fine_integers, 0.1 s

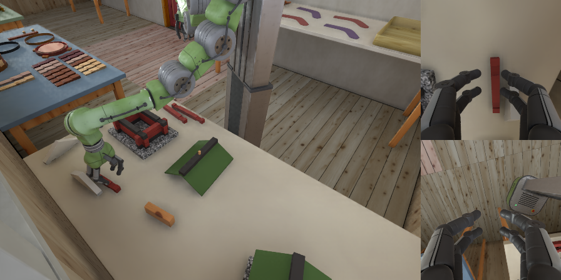R 68 -493 216, 0 0 -100, -34 94 0, 33, tips 19 -25 146, 18 24 146, -18 24 147, -18 -24 147. L 566 295 65, -1 -1 -100, 81 58 -1, 35, tips 19 25 147, 18 -25 147, -18 -26 147, -18 26 147. Base. Camera 390 912 756, -23 -68 -70, -95 33 0
6758,-49310,21641,-5487,30914,-26,3293,1888,-2459,14606,1842,2434,14647,-1842,2430,14668,-1842,-2428,14660,56600,29532,6526,-14368,-27898,159,3473,1853,2539,14699,1842,-2534,14657,-1842,-2573,14664,-1842,2554,14651,0,0,0

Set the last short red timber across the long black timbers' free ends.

6737,-49318,21634,-5487,30914,-36,3300,1888,-2468,14605,1842,2417,14639,-1842,2439,14663,-1842,-2411,14652,57068,30825,5417,-13532,-28373,75,3438,1853,2536,14703,1842,-2515,14651,-1842,-2524,14656,-1842,2532,14643,11,5,0
